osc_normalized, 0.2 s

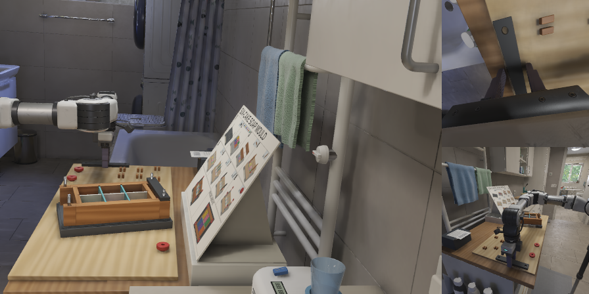R 603 317 26, 0 0 -100, 2 -100 0, 40. Camera 760 -1424 552, 14 96 -25, 99 -13 7

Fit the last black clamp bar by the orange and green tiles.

[0.000, 0.000, 0.000, 0.004, -0.005, 0.000, 0.99]
